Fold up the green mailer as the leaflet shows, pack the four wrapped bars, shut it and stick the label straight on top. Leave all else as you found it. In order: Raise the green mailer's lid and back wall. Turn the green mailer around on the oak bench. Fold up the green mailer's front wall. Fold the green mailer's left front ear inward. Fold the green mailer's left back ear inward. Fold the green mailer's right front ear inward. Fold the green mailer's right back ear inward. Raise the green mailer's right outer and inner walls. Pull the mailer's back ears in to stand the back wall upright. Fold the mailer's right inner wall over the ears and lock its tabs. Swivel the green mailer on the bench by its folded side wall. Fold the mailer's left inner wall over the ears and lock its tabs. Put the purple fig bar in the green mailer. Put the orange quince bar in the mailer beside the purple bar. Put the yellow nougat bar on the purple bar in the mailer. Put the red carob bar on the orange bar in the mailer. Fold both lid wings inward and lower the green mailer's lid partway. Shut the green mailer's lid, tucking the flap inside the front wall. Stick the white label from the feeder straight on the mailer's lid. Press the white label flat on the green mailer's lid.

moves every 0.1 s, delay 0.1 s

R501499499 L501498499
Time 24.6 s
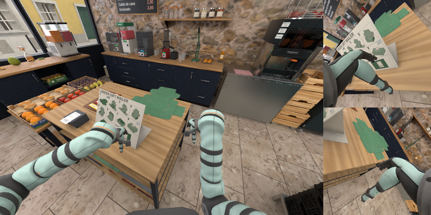C539 R537612335500600500494500600081t513490603i518589604m503590605e547624267 L453618328500600500506500400081t513510603i518411604m503410605e391596271

Rt506503501i500503499m500501500
Rt531522501i501508497m500508499
Rt549548489i503521488m500519496
Rt544570472i504527481m500530487
Rt511577460i504523481m500529483
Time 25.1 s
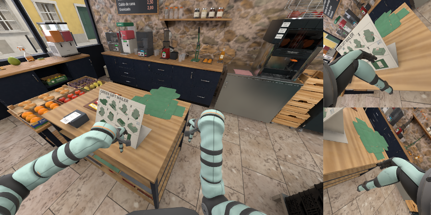C539 R537612335500600500494500600078t541507604i519597601m503598605e547624267 L453618328500600500506500400081t513510603i518411604m503410605e391596271

Rt488557467i502514486m500516489
Ri501505494m500508493
Rt486512494m500505495
Rt493504498i500503497
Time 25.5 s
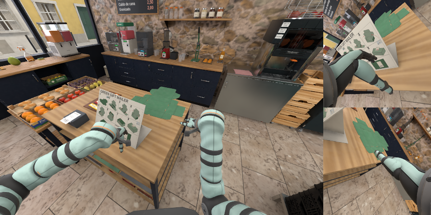C539 R537612335500600500494500600026t554583565i522618585m503624590e547624267 L453618328500600500506500400081t513510603i518411604m503410605e391596271

Lt506497501i500497499m500499500
Rt498501500 Lt531478501i501492497m500492499
Ri500501499 Lt549452489i503479488m500478494
Ri500501499 Lt544430472i504473481m500472489
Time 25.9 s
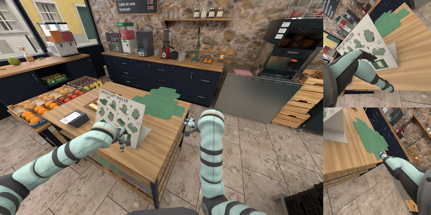C539 R537612335500600500494500600025t547587563i522620583m503629586e547624267 L453618328500600500506500400081t521506605i518408603m503409605e391596271

Lt511423460i504477481m500474486
Ri500501499 Lt489444468i502486486m500481486
Rt501500500 Li501495494
Lt487489495m500494494
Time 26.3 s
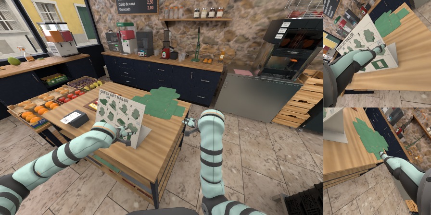C539 R537612335500600500494500600025t547587563i522621582m503629586e547624267 L453618328500600500506500400033t562425569i522383586m503377591e391596271

Lt492495498i500497497
B499497502
Rt499501500 B497488508
B494477517
